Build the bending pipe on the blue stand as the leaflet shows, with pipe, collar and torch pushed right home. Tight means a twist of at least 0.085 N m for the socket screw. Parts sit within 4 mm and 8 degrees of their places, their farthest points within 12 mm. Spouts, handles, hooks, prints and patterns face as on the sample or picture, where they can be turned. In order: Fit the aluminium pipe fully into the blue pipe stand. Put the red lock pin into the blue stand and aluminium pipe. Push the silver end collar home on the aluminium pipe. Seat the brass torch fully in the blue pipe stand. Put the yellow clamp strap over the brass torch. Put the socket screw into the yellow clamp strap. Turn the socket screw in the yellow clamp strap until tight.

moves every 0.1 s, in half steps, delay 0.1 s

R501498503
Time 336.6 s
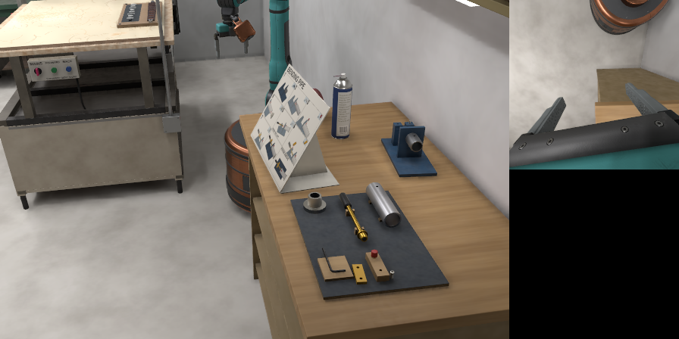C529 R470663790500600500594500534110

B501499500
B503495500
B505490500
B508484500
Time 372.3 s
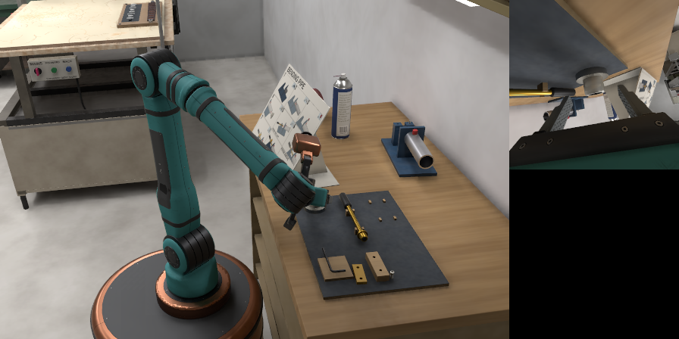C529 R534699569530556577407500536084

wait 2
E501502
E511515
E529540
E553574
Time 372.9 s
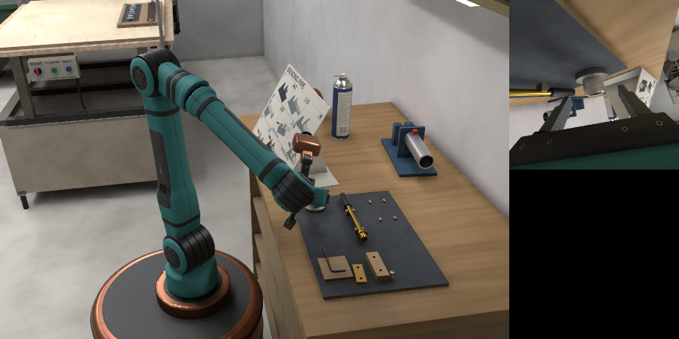C529 R534699569530556577407500536084

E577608
E596636
E609653
E614660
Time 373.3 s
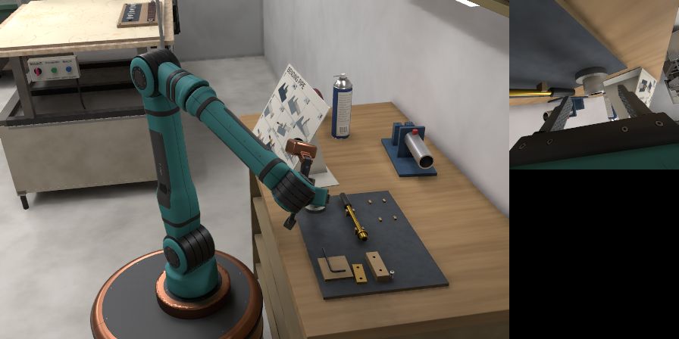C529 R534699569530556577407500536084

E610655
E598639
E579612
E555577
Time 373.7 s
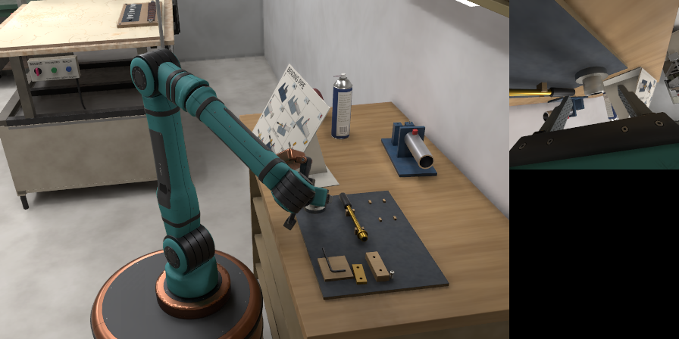C529 R534699569530556577407500536084

hold
hold
hold
hold
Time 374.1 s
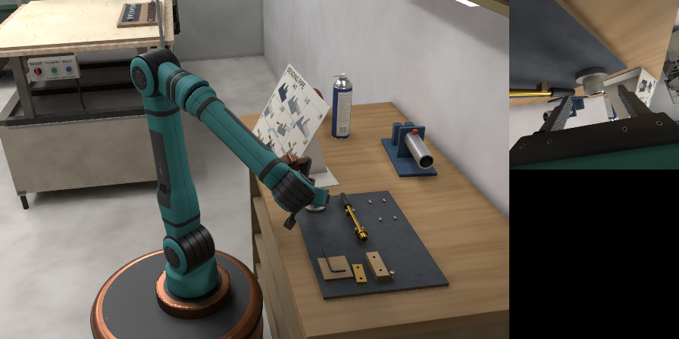C529 R534699569530556577407500536084

hold
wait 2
R500520510
R504540519
R505550524
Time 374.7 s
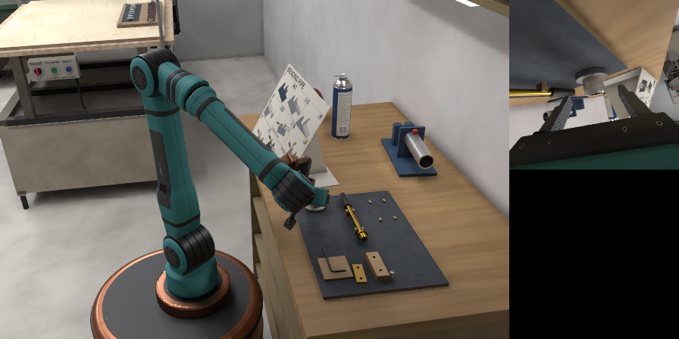C529 R534700569530556577407500536084

R505542521
R502524513
hold
hold
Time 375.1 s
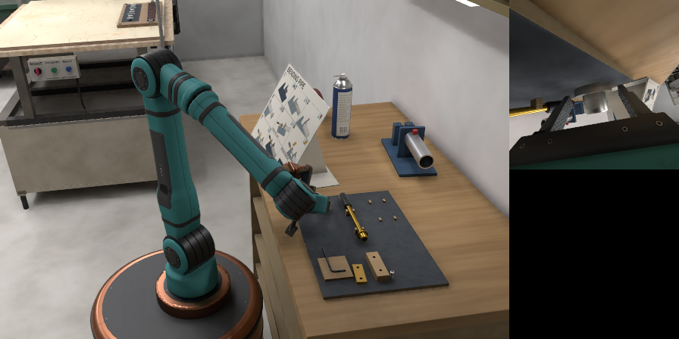C529 R536707573530556577407500536084

hold
R496498501500500500460
R497498500500500500460
R498498501500500500460
